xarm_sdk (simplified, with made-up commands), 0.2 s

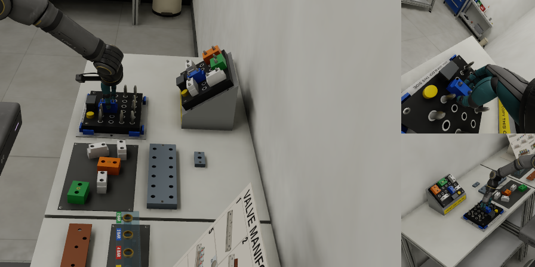R 433 170 60, 0 0 -100, 2 100 0, 29, tips 12 19 105, 18 60 105, 3 60 105. Base. Camera 568 -1222 880, 8 83 -55, 100 -5 8
arm.set_servo_cartesian([432.7, 170.0, 59.8, 179.9, 0.1, 179.0])
arm.set_gripper_position(302)
arm.move_thumb(12.2, 18.6, 104.6)
arm.move_index(17.9, 60.1, 105.3)
arm.move_middle(3.2, 59.7, 105.2)
base.move(0.0, 0.0, 0.0)

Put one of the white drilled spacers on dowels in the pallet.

arm.set_servo_cartesian([431.3, 164.9, 78.4, 179.9, 0.1, 179.5])
arm.set_gripper_position(304)
arm.move_thumb(12.4, 18.3, 104.7)
arm.move_middle(3.2, 60.6, 105.2)
